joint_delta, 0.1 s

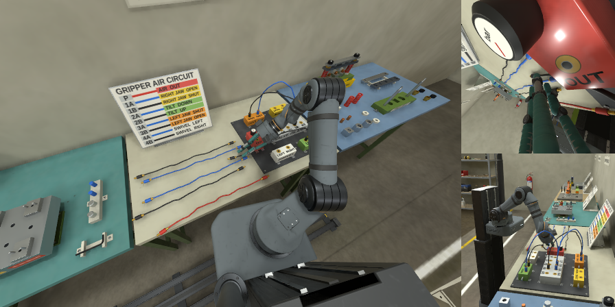R joints 69 -57 46 107 35 70 -79, 460 -10 47, -6 73 -68, 6 -67 -74, 25. Torso joints 736. Base. Head -13 55. Camera 10 153 709, 56 -13 -82, -22 -98 0

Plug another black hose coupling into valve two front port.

R499482498520536471504496 B500500500
